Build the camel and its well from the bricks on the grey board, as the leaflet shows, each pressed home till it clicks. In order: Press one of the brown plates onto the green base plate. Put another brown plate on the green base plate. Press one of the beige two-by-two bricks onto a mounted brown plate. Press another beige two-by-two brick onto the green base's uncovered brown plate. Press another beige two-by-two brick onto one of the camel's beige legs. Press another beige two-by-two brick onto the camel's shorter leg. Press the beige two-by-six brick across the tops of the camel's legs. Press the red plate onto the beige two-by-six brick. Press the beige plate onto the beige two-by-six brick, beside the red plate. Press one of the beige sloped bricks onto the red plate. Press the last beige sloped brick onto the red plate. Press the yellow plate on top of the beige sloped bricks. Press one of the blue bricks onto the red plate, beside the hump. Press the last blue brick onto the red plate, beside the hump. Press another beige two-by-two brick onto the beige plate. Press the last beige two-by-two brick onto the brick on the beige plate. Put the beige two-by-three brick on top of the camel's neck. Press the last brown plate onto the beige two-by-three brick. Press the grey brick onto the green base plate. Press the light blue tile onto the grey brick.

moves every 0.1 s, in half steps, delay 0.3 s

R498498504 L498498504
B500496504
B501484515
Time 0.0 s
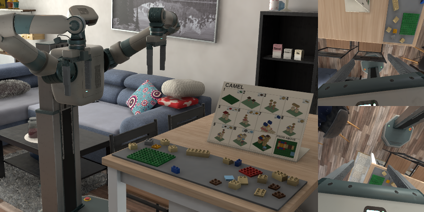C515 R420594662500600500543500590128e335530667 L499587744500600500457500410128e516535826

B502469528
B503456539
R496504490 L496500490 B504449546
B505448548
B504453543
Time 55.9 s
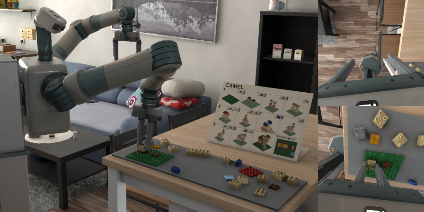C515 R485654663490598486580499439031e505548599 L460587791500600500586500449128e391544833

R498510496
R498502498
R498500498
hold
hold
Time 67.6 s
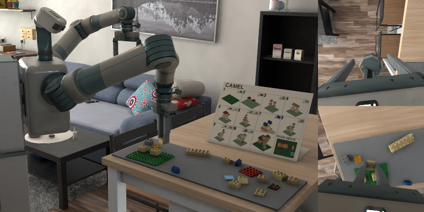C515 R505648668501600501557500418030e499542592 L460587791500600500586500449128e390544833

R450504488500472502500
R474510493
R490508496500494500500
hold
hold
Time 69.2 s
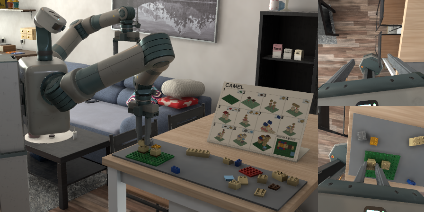C515 R486649663500600500580500439030e498541590 L460587791500600500586500449128e391544833

R498522494
hold
R498514496
R498504498
R498500500
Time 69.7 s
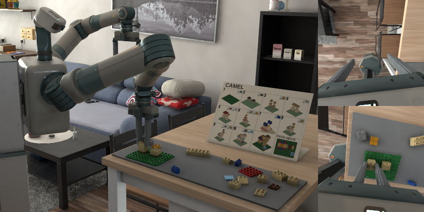C515 R486651663500600500580500440031e499542590 L460587791500600500586500449128e391544833

hold
hold
hold
hold
R498500500500500500516
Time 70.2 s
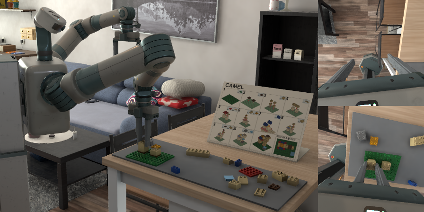C515 R486651663500600500580500439031e499542591 L461587791500600500586500449128e391544833

hold
hold
hold
R498494498
R498474498
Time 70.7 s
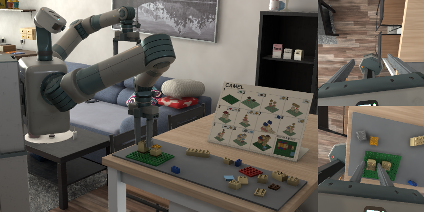C515 R486651663500600500580500439047e499542591 L461587791500600500586500449128e391544833

R500452496500502500500e481484479
R511426488e468478459
R525414473500504500500
R550430448
R575460425500504500500
R592494408500504500500
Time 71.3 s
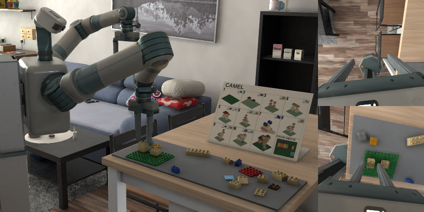C515 R486645663500600500579500439047e496539588 L460587791500600500586500449128e391544833

R600512402500504500500e470568407
R602520400e474572419
R603524398498504500500e475568431
R603524398e476560443
R601524398498504498500
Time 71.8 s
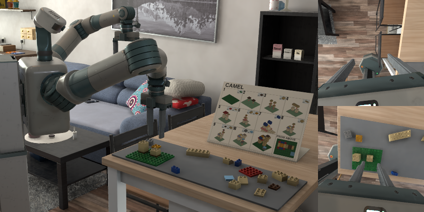C515 R501637649500600501578501437047e487545568 L460587791500600500586500449128e391544833

R602524400498504498500
R602524400
R602524400498504498500
R603524398498504498500e500528490
R602524400e508526498
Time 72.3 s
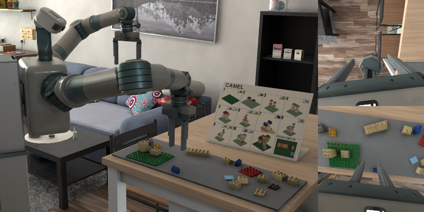C515 R522642628499600501576502435047e481558555 L461587791500600500586500449128e391544833

R602524400498504498500
R602524400
R604522400498504496500
R602522404496504496500
R594520410
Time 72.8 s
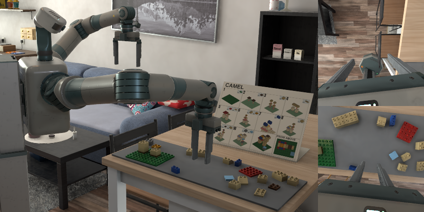C515 R541647610499600501575502433047e480564552 L461587791500600500586500449128e391544833

R581516424496504498500
R565512439e534498540
R542506462e525494531
R521502481
hold
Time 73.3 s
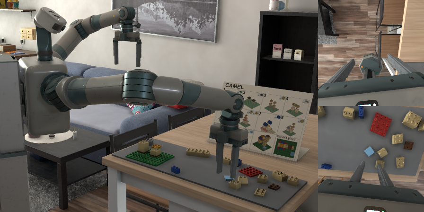C515 R563652589499600501573501431047e486565557 L461587791500600500586500449128e391544833

hold
hold
hold
hold
hold
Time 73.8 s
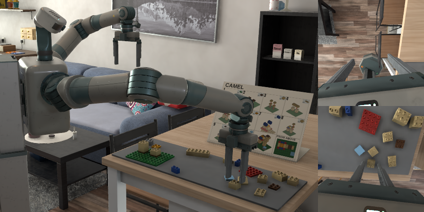C515 R568653584500600500572500431047e489564561 L461587791500600500586500449128e390544833

R496494502
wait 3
R498512500
R498526500
R496532500
R498528502e510506510
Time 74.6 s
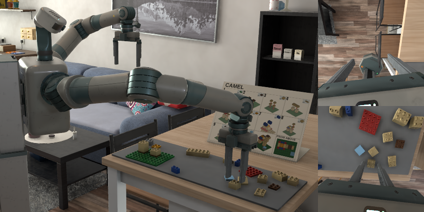C515 R568653584500600500572500431047e489564561 L461587791500600500586500449128e391544833

R496516502e506500508
Re506498508
hold
hold
hold
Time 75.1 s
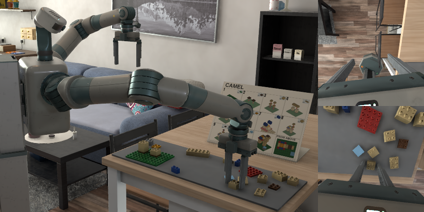C515 R568659584500600500572500431047e490565562 L461587791500600500586500449128e391544833

R498496500500500500460
R498496500500500498460
R498496500500500498468
hold
R494486504500510500500
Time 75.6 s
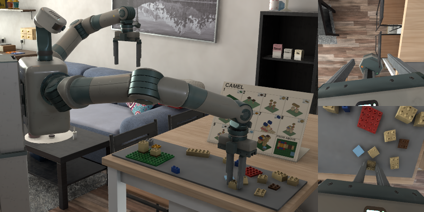C515 R568659584500600500572500431031e490565562 L461587791500600500586500449128e391544833

R488468509500524500500
R471456529500538500500
R448454552500546500500
R423464575500550500500
R408474588500550500500
